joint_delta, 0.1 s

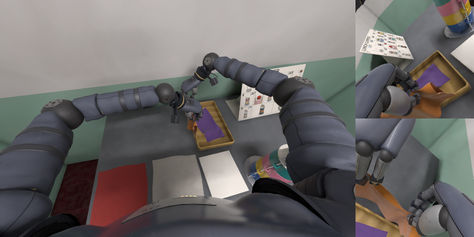R joints 79 36 -85 73 109 -68 -61, 585 -147 173, 1 -9 -100, -3 100 -9, 0, tips 16 41 123, 21 55 125, 4 55 125, -12 50 122, -28 52 109. L joints 75 15 -89 97 79 -46 -9, 442 -138 181, 5 -10 -99, -2 99 -11, 0, tips 15 -46 122, 21 -58 125, 4 -57 124, -12 -55 122, -28 -57 109. Torso joints 735. Base. Head -9 54. Camera 122 -11 656, 58 -9 -81, -15 -99 0

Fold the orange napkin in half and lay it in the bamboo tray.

R496518506495504484473500t500511496i499492497m500496498r500500500l500501500 L499463500476474502529500t502492496i500508497m500501500r500500500l500500500 E500499
